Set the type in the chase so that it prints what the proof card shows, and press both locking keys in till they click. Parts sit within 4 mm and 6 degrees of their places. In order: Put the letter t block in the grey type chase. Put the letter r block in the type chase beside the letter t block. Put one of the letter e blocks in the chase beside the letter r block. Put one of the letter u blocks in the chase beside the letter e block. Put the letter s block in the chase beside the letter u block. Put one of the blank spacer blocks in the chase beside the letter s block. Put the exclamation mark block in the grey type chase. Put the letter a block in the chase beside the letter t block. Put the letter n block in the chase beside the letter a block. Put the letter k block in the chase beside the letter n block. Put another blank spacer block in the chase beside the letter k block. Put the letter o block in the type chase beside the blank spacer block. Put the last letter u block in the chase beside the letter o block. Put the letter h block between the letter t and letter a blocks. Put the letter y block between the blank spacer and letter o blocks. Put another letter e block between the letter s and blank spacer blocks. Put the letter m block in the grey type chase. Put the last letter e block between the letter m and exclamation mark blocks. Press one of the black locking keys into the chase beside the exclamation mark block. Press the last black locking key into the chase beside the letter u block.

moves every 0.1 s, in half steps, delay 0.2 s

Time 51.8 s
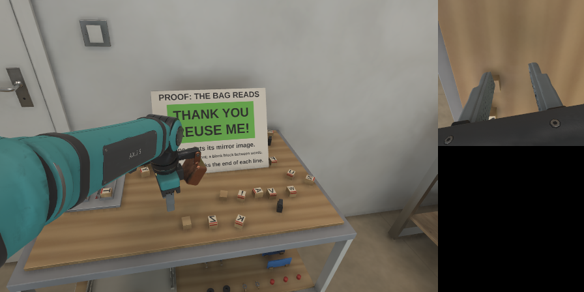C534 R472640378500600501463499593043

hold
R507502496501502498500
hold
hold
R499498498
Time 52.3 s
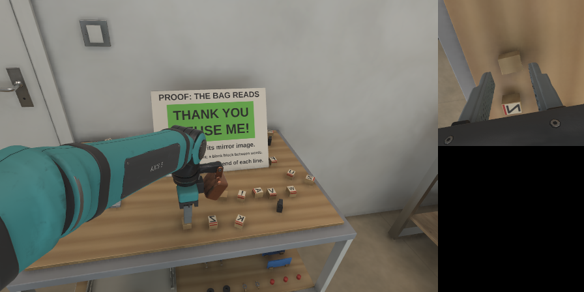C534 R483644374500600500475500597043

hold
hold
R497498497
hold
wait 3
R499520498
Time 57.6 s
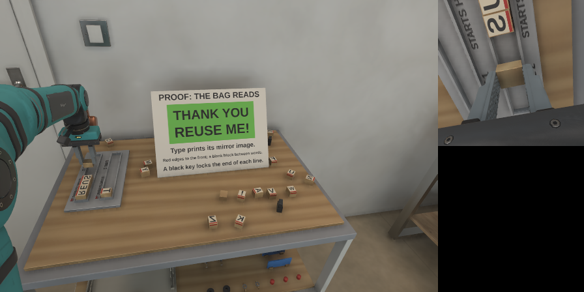C534 R393642424500600500402500480029

hold
R503508496
R503520495
R501530494
R501532496
R501528496
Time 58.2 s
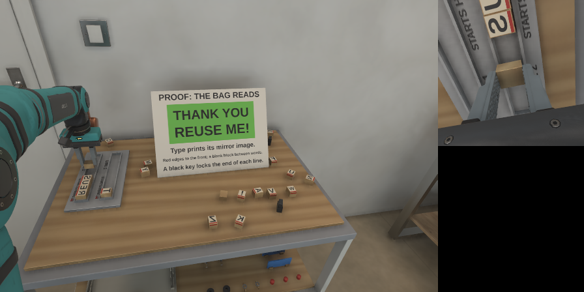C534 R394644424500600500402500480029

R503522496
R503516495
hold
R501504496
hold
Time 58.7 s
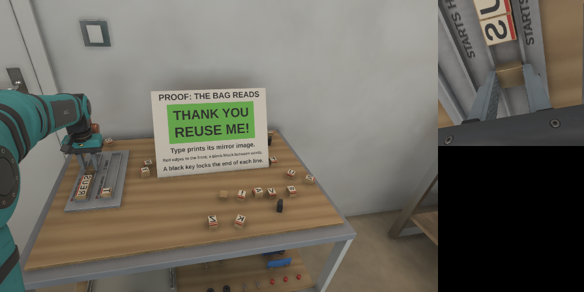C534 R394649424500600500402500480029

hold
R500498498
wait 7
R500498498500500500514
hold
hold
hold
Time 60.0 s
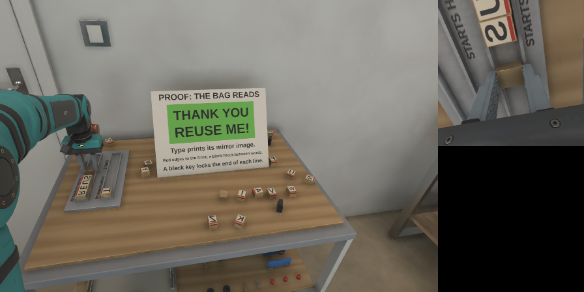C534 R394649424500600500402500480029

R502488498
R507458497
R524430495500494500500
R568426487500482500500
R617444479500470500500
R656466474500462500500
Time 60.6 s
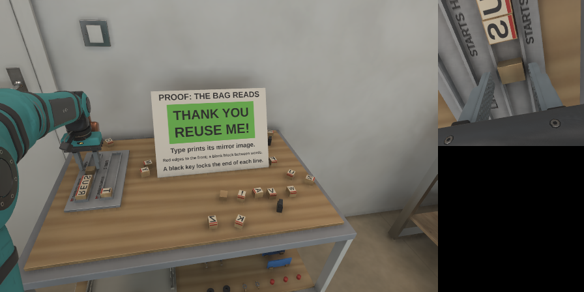C534 R394647424500600500402500480043

R672480471500458500500
R676488470500454500500
R678490470501454498500
R676492470501454498500
R677492470501454498500
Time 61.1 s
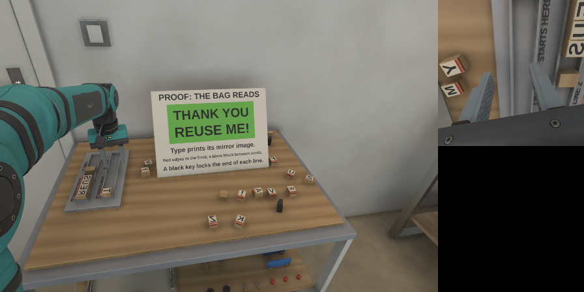C534 R417638420500600500408500460043

R675494471501452498500
R674496471500452500500
R675498471498452499500
R675502470499452499500
R675506471500454497500
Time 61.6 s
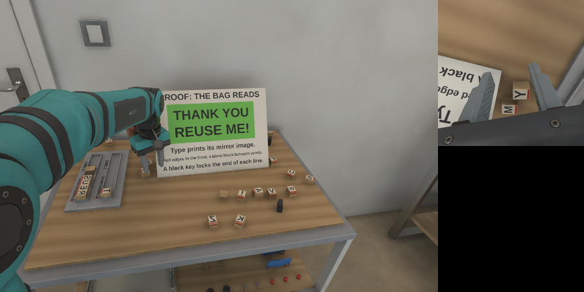C534 R455637414499600500427500431043

R675508471500456497500
R675510470500458497500
R677514469499460498500
R677516468499464498500
R670518471499470498500
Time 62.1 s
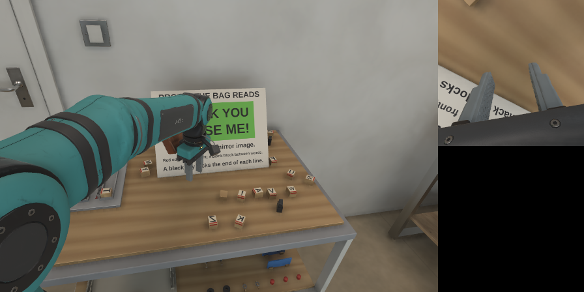C534 R488638409499600500452500413043

R650522475499476498500
R621524480499482498500
R576518487
R539510492
hold
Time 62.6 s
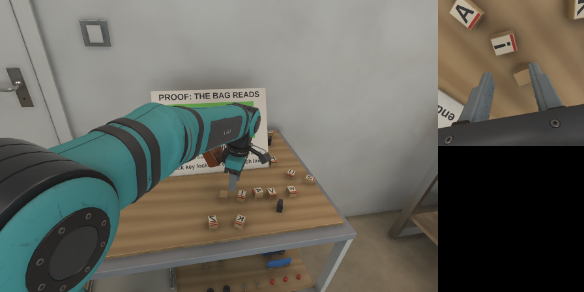C534 R520642404499600500470500405043

hold
hold
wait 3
R496496499
hold
R495496497
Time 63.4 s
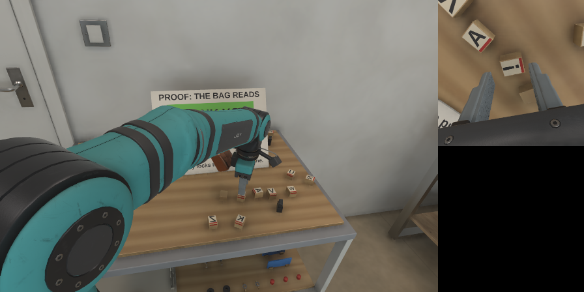C534 R525644403500600500472500404043

hold
hold
hold
R499520498
R499540496
R499550496
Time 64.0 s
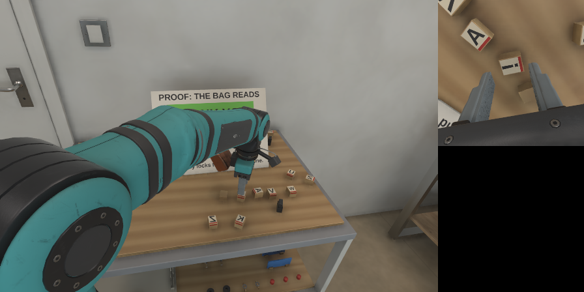C534 R524644403500600500472500404043

R497544497
hold
R498512499
R499502498
hold
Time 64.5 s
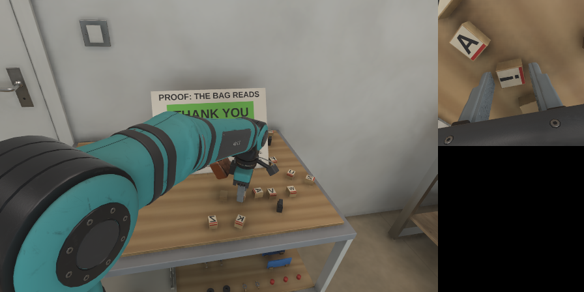C534 R524651403500600500472500404043

hold
hold
R498498499500500500477
hold
hold
hold
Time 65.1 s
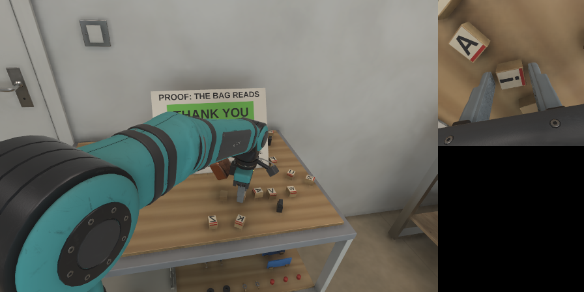C534 R524652403500600500472500404031

R499490498
R499458498
R492424500
R454406507502510499500
R411410517502518499500
R368434525500528500500
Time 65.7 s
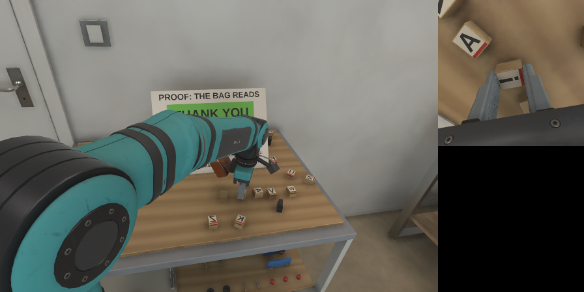C534 R524648403500600500472499404029

R344454532500532500500
R332470535501536502500
R328478536503536501500
R327484537503536501500
R327488538503536501500
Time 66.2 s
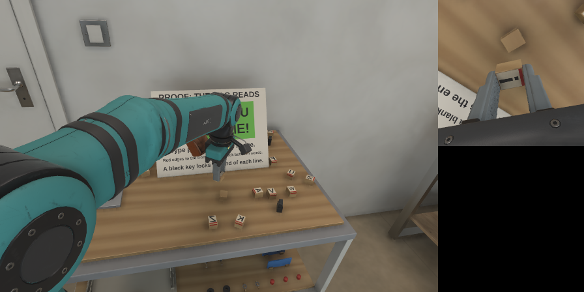C534 R502635408501600500457500410029

R326490538502536503500
R327492540502538503500
R327494543501538502500
R328496547501538502500
R328498550501540501500
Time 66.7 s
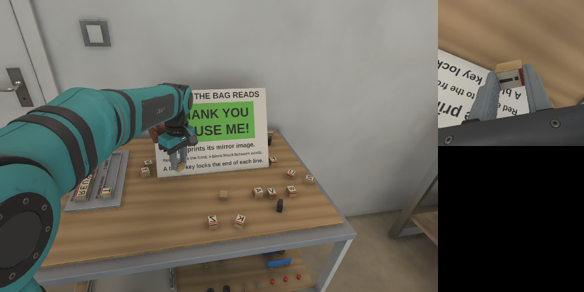C534 R469633415500600501436501423029

R330502552500540503500
R331504557500542503500
R332506559499542502500
R333510562499542502500
R332516564499542502500
